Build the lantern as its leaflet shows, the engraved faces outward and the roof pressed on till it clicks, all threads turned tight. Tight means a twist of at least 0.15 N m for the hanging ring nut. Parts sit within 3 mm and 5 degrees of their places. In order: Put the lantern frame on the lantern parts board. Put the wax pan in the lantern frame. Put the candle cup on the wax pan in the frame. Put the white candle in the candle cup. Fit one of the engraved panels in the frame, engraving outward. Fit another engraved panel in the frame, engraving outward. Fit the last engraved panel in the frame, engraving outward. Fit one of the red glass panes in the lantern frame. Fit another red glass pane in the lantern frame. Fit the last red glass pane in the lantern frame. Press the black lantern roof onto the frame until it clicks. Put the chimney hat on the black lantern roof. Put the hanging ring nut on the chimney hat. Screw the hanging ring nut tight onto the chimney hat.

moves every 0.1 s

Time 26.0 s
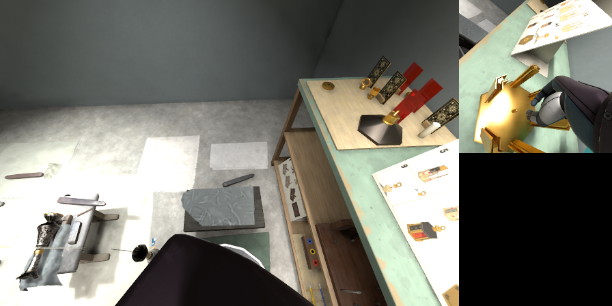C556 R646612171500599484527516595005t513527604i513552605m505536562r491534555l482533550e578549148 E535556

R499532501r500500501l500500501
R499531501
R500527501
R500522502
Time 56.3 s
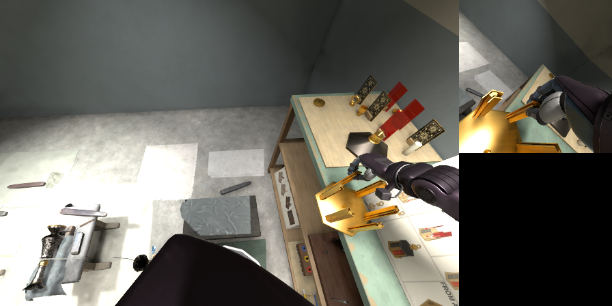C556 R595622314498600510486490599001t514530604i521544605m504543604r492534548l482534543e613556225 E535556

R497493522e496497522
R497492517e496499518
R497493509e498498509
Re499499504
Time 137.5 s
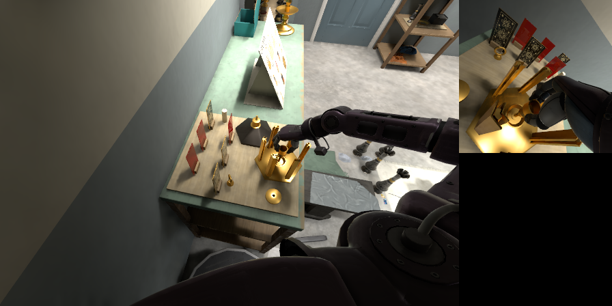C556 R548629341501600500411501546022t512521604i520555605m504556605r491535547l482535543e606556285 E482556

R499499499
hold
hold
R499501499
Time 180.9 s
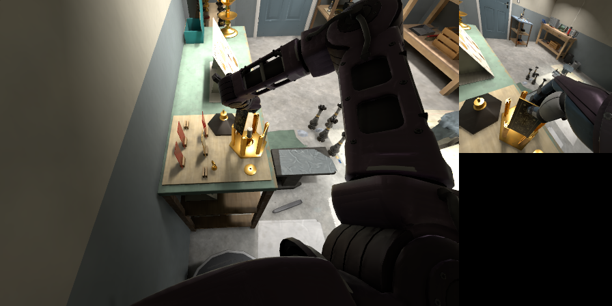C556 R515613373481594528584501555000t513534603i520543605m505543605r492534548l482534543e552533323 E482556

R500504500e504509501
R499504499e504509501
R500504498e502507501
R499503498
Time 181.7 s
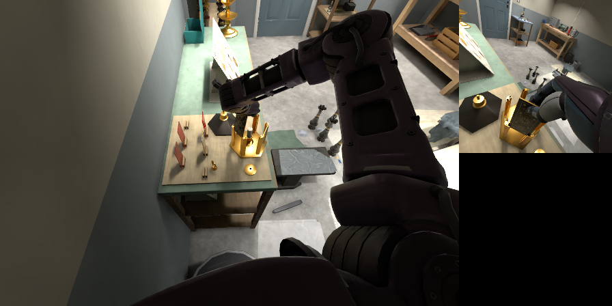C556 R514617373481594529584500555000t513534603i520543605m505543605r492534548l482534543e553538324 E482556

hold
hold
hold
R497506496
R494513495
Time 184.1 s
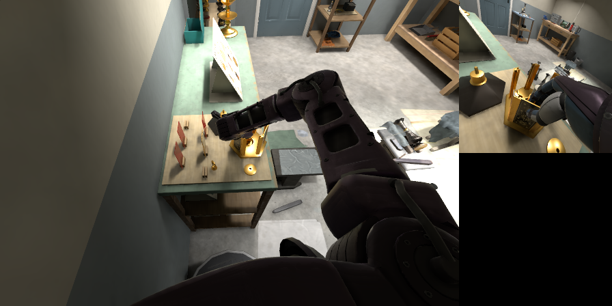C556 R511645371481594529584501555010t513528604i520551606m505550605r492535548l482535543e548562325 E482556

Rt500496501i499506500m500505500r500499506l501498505
Ri499501500l500499503
R500495499i500498500
R499488499r500500502l500500501
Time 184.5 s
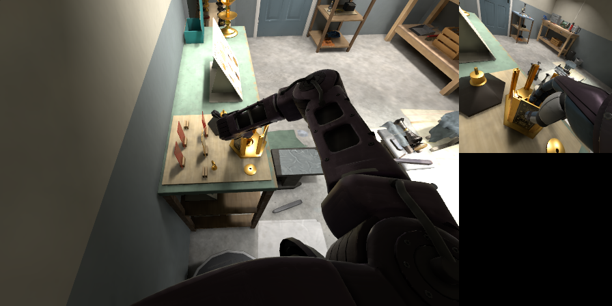C556 R511644371481594529584501555016t513525605i520553605m505554605r492534553l482533547e548561325 E482556

R500481499498501501500
R501476498494503504500r500500502l500500501
R503473495488506509500l500500501
R505472493483508514500l501500503
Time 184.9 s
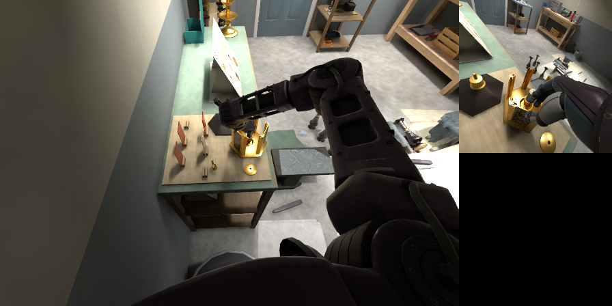C556 R512634370474595519586514549015t513525605i520553605m505554605r492534555l482533548e553556325 E482556

R508470491481510517500e530479494
R510467490482511518500l500500501
R509465490485512516500
R508466492489512512500
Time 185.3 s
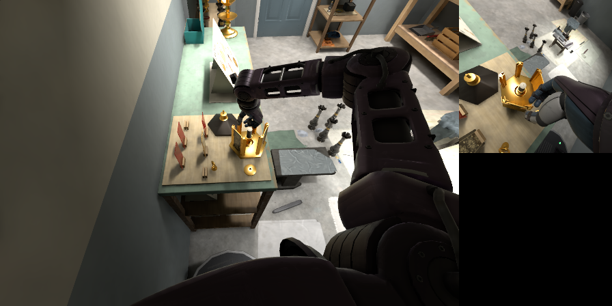C556 R515622366454589504586543529015t513525605i520553605m505554605r492534555l482533550e565549322 E482556

R506471494493512508500e514484494
R504479496497510504500e507482496
R502487497499506502500
hold
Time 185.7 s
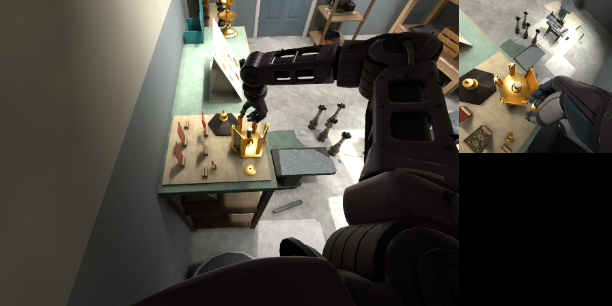C556 R517614365450586506586549517015t513525605i520553605m505554605r492534555l482533550e569543320 E482556

R500498499499501500500
hold
hold
B500500501
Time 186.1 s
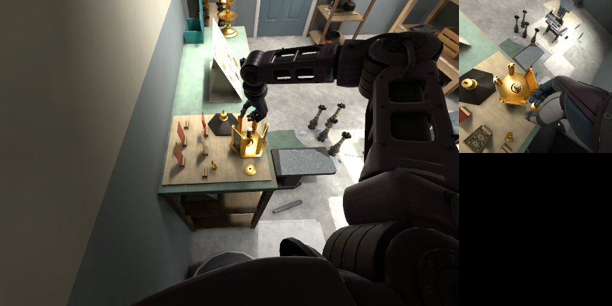C556 R517614365450586505586549516015t513525605i520553605m505554605r492534555l482533550e569542320 E482556

B502497511
B504492529
B506488545
B507486552
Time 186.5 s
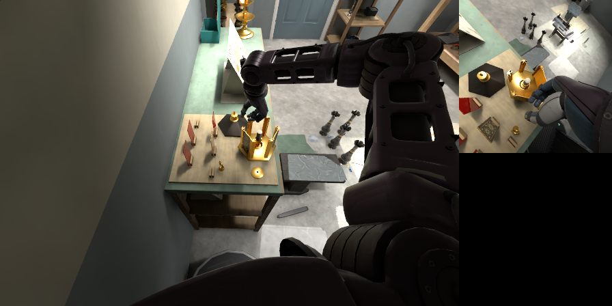C556 R517613365450586505586549516015t513525605i520553605m505554605r492534555l482533550e571543318 E482556

B508486551
B506490539
B503495522
B501497512
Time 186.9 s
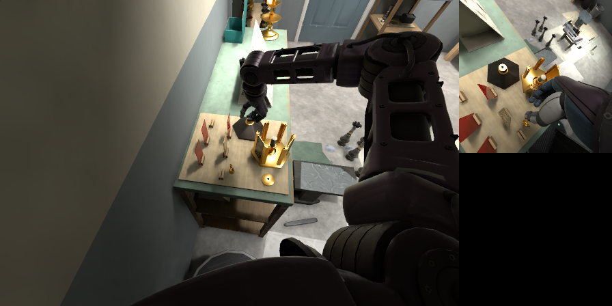C556 R517614364450586505586549516015t513525605i520553605m505554605r492534555l482533550e569542319 E482556

B502494520
B503489537
B504486550
B505485552
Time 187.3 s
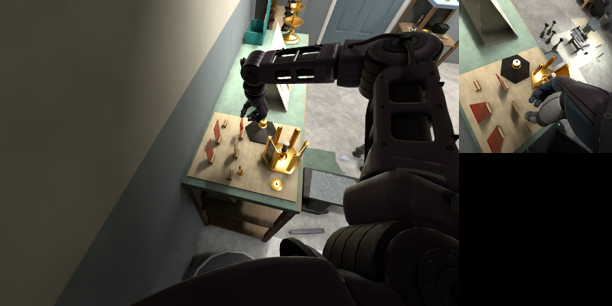C556 R517614365450586505586549516015t513525605i520553605m505554605r492534555l482533550e570543318 E482556

B504487545
B503491532
hold
hold
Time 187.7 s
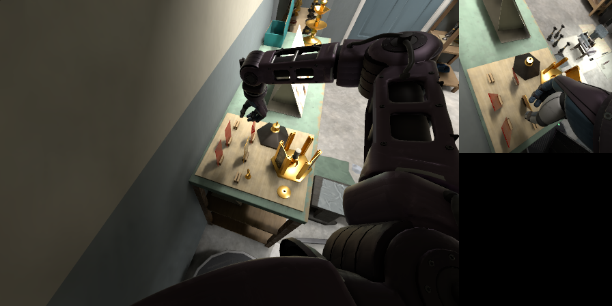C556 R517614364450586505586549516015t513525605i520553605m505554605r492534555l482533550e569542319 E482556

hold
hold
hold
hold
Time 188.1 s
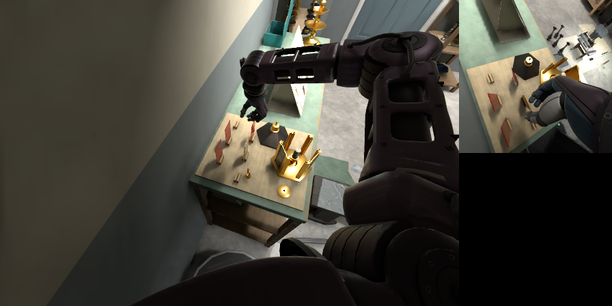C556 R517614365450586505586549516015t513525605i520553605m505554605r492534555l482533550e569542320 E482556

hold
hold
R499502497498503499500
R500505496496506497500e490497504
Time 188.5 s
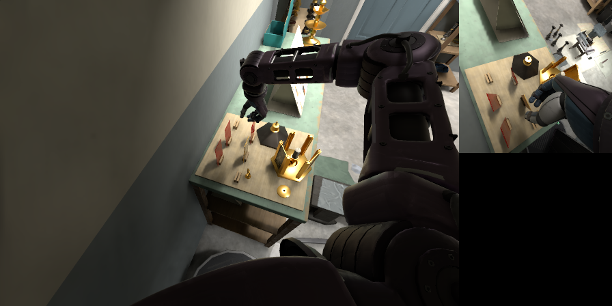C556 R517614365451587505586549513015t513525605i520553605m505554605r492534555l482533550e569543320 E482556

R503513493495510493500e484496506
R505520490495514490500e480498507
R504531491494518488500e470506510
R502538495494520488500e464516511
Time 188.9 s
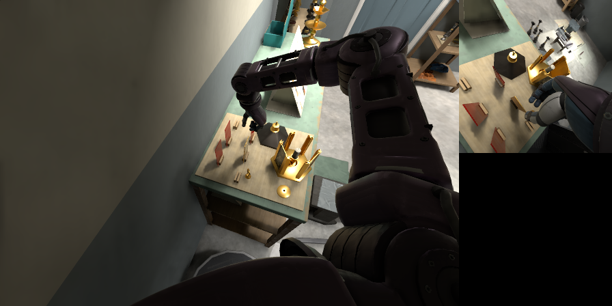C556 R519625362464593507593536490015t513525605i520553605m505554605r492534555l482533550e560542323 E482556

R500539498495519489500
R499533500496516491500
R499524500498512494500
R499515500499509496500
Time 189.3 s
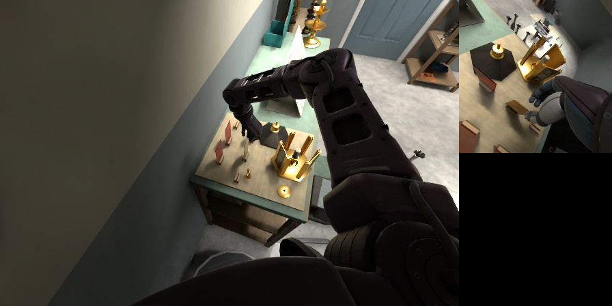C556 R520637362476597508592525469015t513525605i520553605m505554605r492534555l482533550e548552325 E482556

R499507500
R499502499
hold
hold
hold
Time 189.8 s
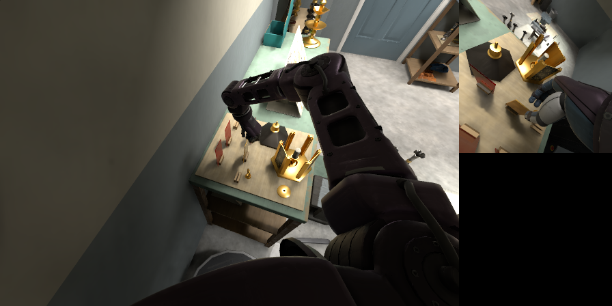C556 R520638362478597508591524467015t513525605i520553605m505554605r492534555l482533550e546554326 E482556

R500505499
R500511499
R500516499
R500518499t500506500i500496500m500495500
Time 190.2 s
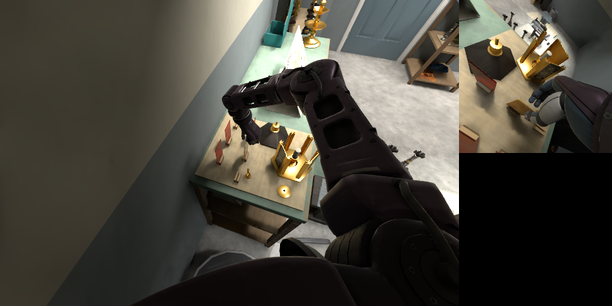C556 R520643362477597508591524467015t513525605i520553605m505553605r492534555l482533550e545557326 E482556

R500516499
R500511498t500506500i500495500m500495500
R500506498t500506500i500495500m500495500
Rt500506500i500495500m500495500
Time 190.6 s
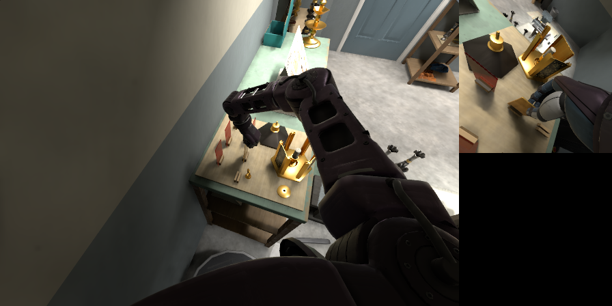C556 R520648362477597508591524467001t513533605i520547605m505547605r492534555l482533550e544561325 E482556

Ri500495500m500495500
Rt500509497i499497499m500497498
Rt503524488i497490495m499490494r500500498l501500498
Rt505536477i495484491m498484489
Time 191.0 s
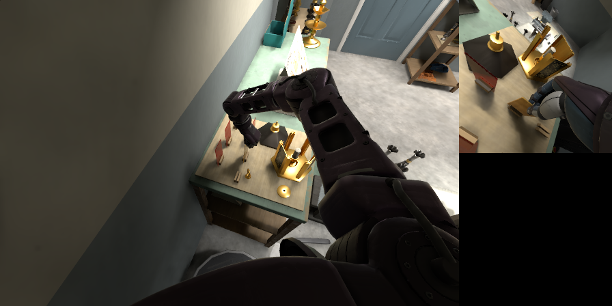C556 R520648362478597508591524467000t513535605i520545605m505545605r492534554l482533549e544561325 E482556

R499499499t506537474i495481489m498482488r500500497l501500498
R499495499t506536475i495482490l500500498
R499487499r500500498l500500498
R500479500500498501500t506536476r500500498l500500498
